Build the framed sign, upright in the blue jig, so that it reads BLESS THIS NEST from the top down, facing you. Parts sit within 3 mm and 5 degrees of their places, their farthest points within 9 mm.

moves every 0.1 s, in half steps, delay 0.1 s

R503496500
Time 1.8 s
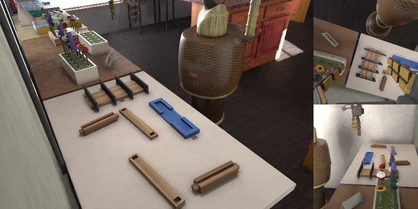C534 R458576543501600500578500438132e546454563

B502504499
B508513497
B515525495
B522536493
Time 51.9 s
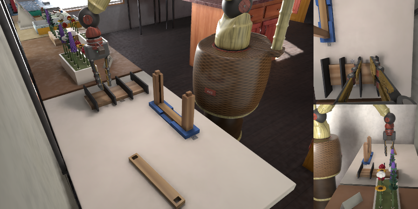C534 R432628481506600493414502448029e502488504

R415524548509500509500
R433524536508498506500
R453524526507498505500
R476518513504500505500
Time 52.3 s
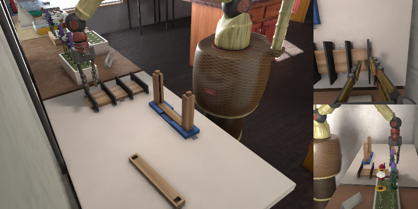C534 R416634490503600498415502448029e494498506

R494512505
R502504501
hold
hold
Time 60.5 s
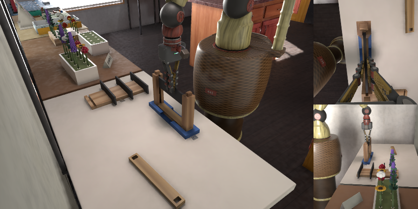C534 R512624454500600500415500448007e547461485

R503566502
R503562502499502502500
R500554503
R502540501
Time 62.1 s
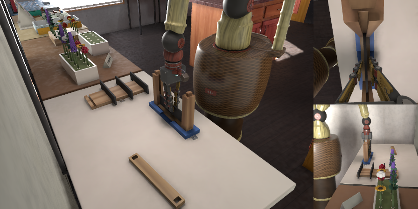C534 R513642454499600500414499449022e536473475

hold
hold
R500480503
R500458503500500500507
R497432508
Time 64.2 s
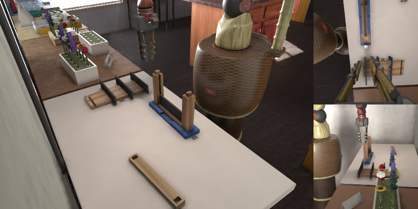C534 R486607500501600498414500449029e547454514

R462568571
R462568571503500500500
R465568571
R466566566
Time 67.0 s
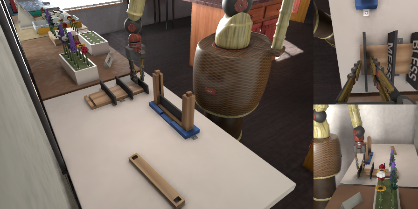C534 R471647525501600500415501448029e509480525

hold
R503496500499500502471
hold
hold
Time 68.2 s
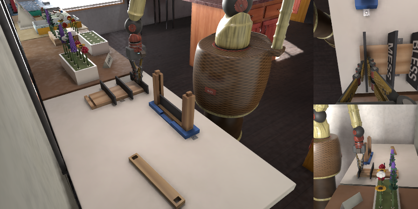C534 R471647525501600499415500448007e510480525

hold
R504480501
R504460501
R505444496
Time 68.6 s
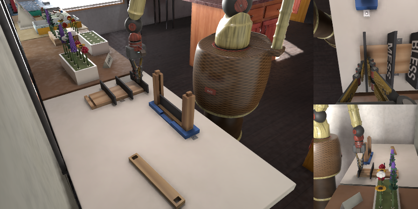C534 R472643525500600499415500448007e512477525

R509436491
R511422484
R516410474
R520402468
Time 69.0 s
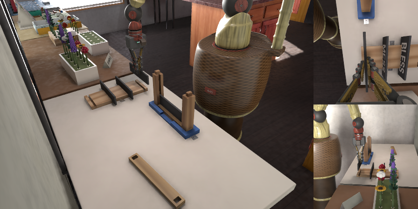C534 R474627522500600499415500448007e525466523

R521400466
R522400464
R525402461
R532410451
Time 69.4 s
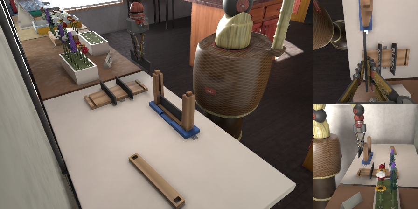C534 R478606514500600499415499448007e543455520

R537420440
R543436428
R547452418498500499500
R551468414
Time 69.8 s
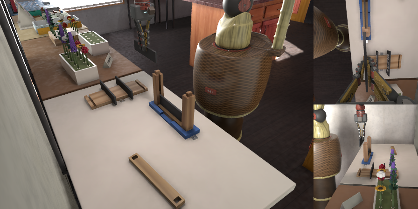C534 R487592499500600500415500448007e559449516

R553484410497500500500
R555498407
R555506407
R553510407
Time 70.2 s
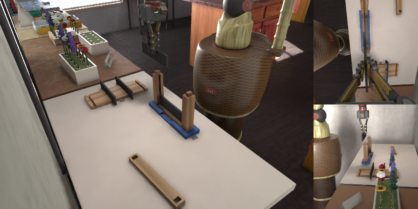C534 R498591479499600500415499448007e565448512

R552514409
R552516412
R549516420
R539518437
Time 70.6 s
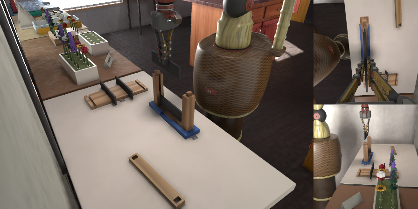C534 R509595461499600500415499448007e566449505

R528520456
R515518479
R505514493
R499506502
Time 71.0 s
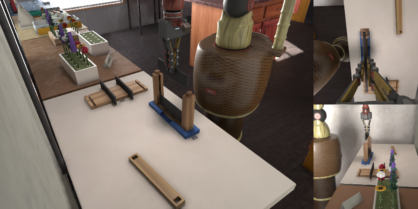C534 R512599454499600499415499448007e564450501

hold
hold
hold
hold
hold
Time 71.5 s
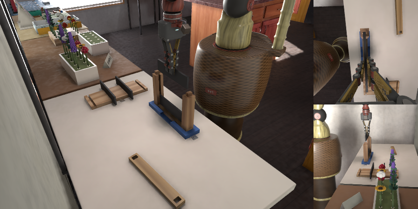C534 R512599454499600499415499448007e564450501

hold
R499498504
hold
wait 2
R502504501
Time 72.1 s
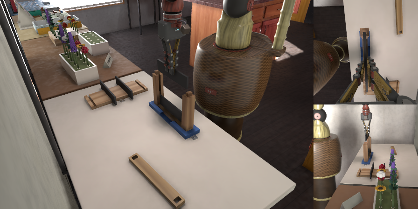C534 R512599454499600499415499448007e563450501

R502510501
R500518500498500499500
R500522500
R500522503
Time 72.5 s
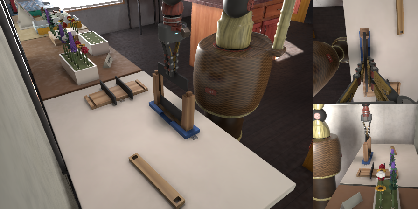C534 R512604454500600499415499448007e561452498

R500522503500500500500
R502536504
R500552503
R502564501
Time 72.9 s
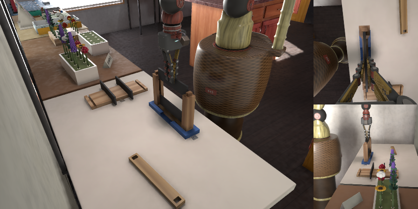C534 R512612454500600499415500448007e555455493

R502568501
R502562504499502502500
R502552504
R502536504
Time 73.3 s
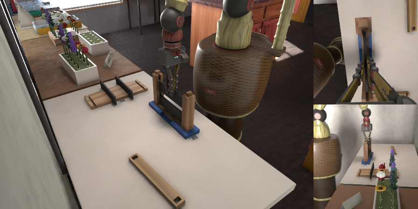C534 R512627454500600499414500449007e546463485

R502520501
R502506501500500500500
hold
hold
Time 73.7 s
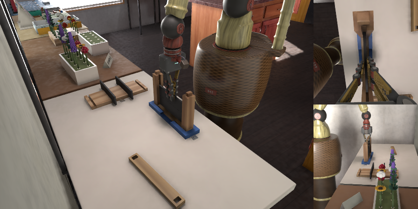C534 R512630454500600499414499449007e544465483

R500498503500500500515
hold
hold
hold
hold
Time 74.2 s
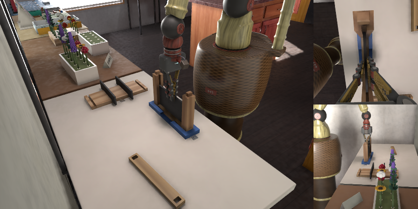C534 R512630454500600499414499449008e544465483

hold
hold
hold
hold
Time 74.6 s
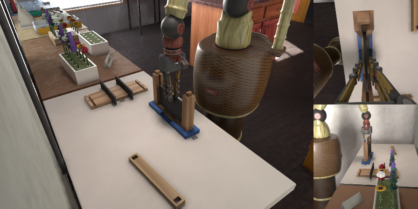C534 R512630454500600499414499449022e544465483

hold
R500478503
R498458503500500500507
R480440503
R461432504
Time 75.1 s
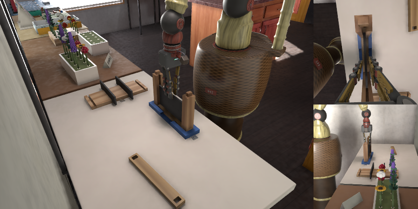C534 R511622454500600499414499449022e548461488

R432436506
R413452512
R404474525
R406492539
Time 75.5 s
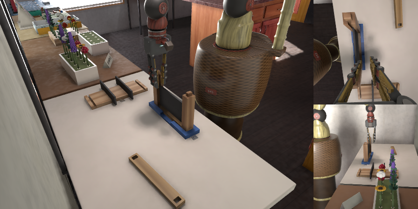C534 R493612457500600499414500449029e545459493

R413506551
R415514558
R420520561
R422524562
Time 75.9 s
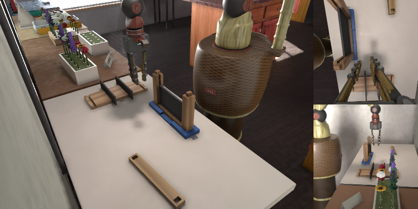C534 R474615468501600499414500449029e533464497

R424528564
R425530562
R426530563
R428530564502498501500
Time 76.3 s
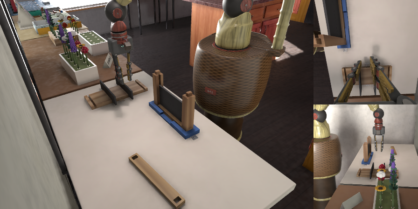C534 R457622482501600499414500449029e521472503

R429530563
R429530563
R431530559
R438530554
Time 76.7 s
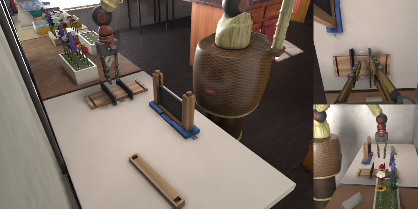C534 R441629496502600499415501448029e509481509

R453528543
R469526530
R485518514
R497512505
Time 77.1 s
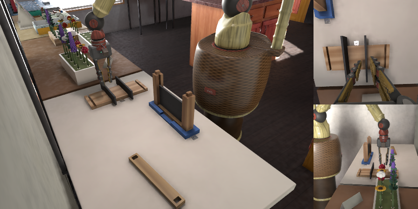C534 R433635503501600499415501448029e503488512

hold
R503500500502500501500
hold
R503496500
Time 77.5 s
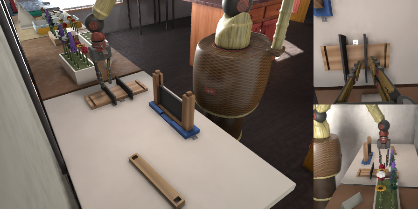C534 R433637503501600500415501448029e502489512

hold
hold
R506496499
R506494499
hold
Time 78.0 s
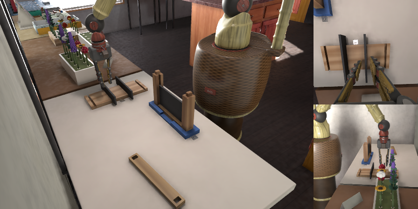C534 R433636502501600500415500448029e502488512

hold
hold
R503510500
R503524500
R504532501
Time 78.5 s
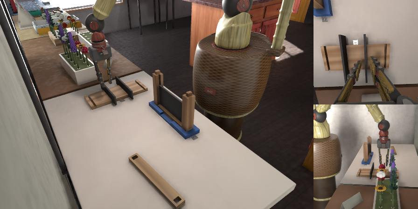C534 R433638502501600500415501448029e501490512

R503532500
R504530501
R504522501
R503508500
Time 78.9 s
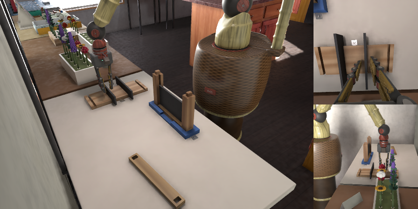C534 R433646502501600500415501448029e498494511

hold
hold
R502496501500500500471
hold
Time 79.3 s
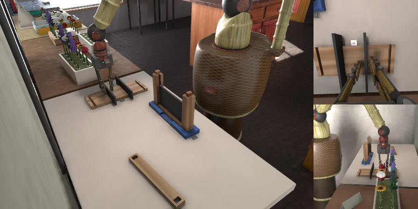C534 R433646502501600500415501448029e498495511

hold
hold
hold
hold
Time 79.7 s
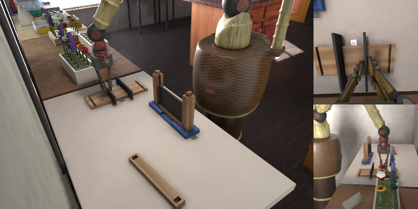C534 R433647502501600500415501448009e498495511

hold
hold
hold
hold
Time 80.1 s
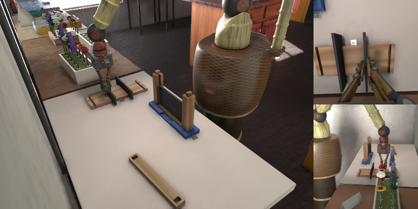C534 R433647502501600500415501448007e498495511

R504478501
R506458499
R515444493
R528438485
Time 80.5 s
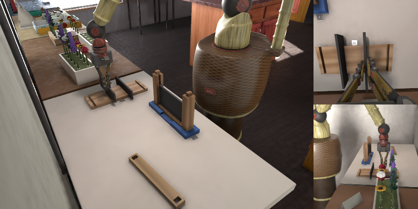C534 R434640502501600500415500448007e502490511

R550438471
R568438459
R578440452
R582440450
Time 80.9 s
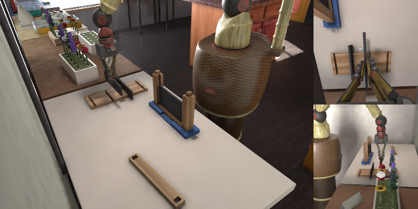C534 R447627494500600500415500448007e514477508

R583442451
R583442451
R583442451
R583442451500500497500
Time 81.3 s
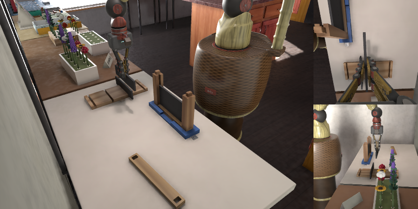C534 R465615483500600500415500448007e530465504

R583444451
R583444451
R584446449500500497500
R586446448
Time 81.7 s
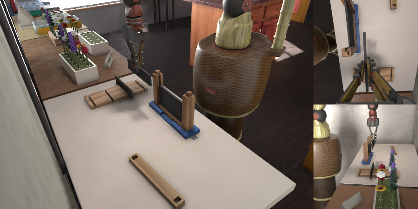C534 R483603472500600501415501448007e546457503

R587452446
R588458447
R588472447
R584486449
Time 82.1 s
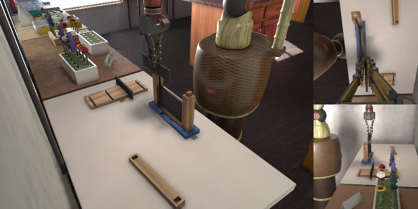C534 R501595461500600501415501448007e561451503

R568502459
R548514470
R525518486
R508514496
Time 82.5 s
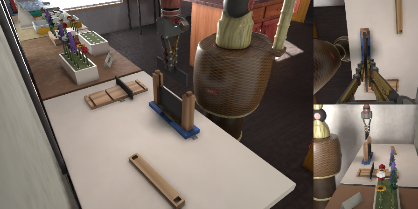C534 R512598454501600501415501448007e564451501

R500506503
hold
hold
hold
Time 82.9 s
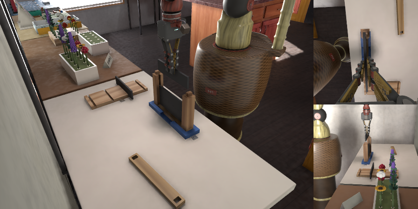C534 R512599454501600500415501448007e564452501

hold
hold
R499498502
R498498503
Re485496487
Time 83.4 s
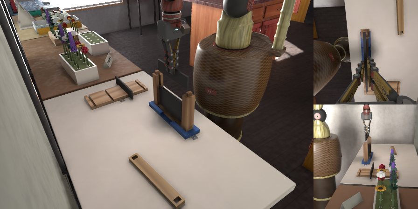C534 R512599454501600501415501448007e564452501

hold
hold
R500498503
R500500503
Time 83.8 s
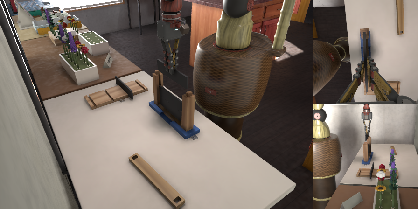C534 R512599454501600501415501448007e563451500

R500504503499502502500
R502510501
R502518501
R499520502
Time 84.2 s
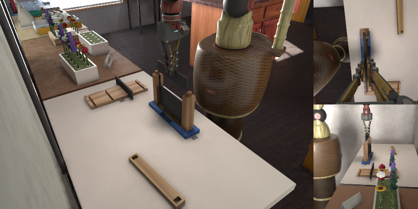C534 R512601454501600500414501449007e562452499

R500518503
R500522503
R500532503
R500540503
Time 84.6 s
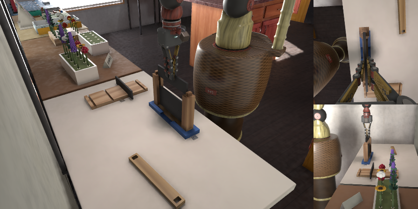C534 R512607454501600500414501449007e558454495

R500542503
R500538503
R502526504
R502512504
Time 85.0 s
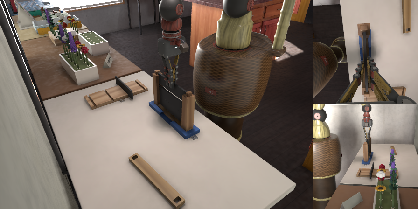C534 R512616454501600500414501449007e553458491

R500502503
hold
hold
R502500501500500500515
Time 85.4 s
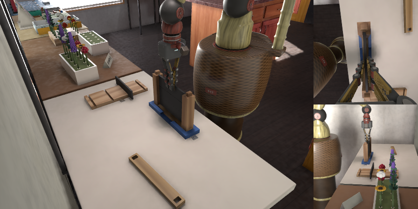C534 R512617454500600500414500449007e552458490

hold
hold
R500500503
hold
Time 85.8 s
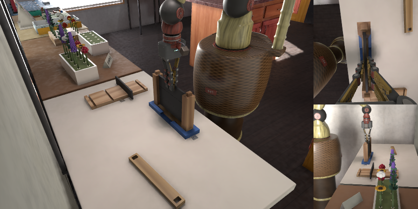C534 R512617454501600500414501449014e552459490

hold
hold
hold
R500478503
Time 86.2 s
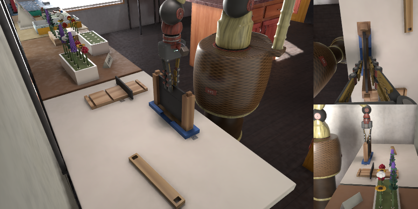C534 R512617454500600500414501449022e552458490

R500458497500500500535
R492448473
R487452445500498500500
R480470417500496500500
